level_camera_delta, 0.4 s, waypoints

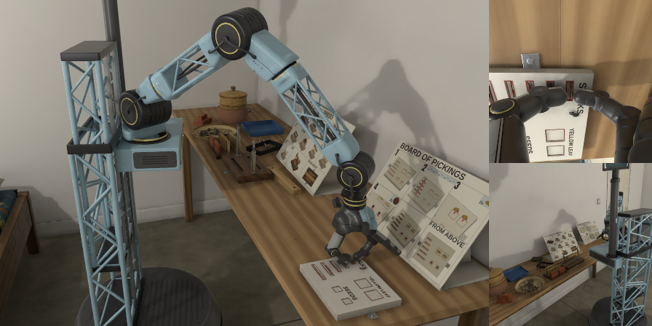R 308 714 1037, 7 100 4, 95 -8 30, 8, tips 0 -17 158, 30 122 159, 0 14 160, -30 124 157. Base. Camera 1520, 0 38 93, 100 -1 0

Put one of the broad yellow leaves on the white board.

R490462526500497500501t500500500i500504496m500500500r500500500 B500500500
